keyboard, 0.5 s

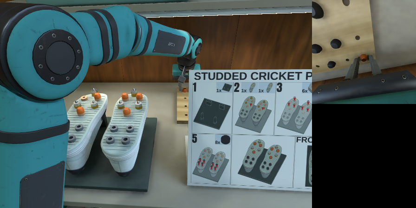R 110 444 792, 3 95 31, -100 0 9, 31. Base. Camera 478, -3 55 83, 100 5 0

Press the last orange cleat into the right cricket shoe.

> a1 f1 x22
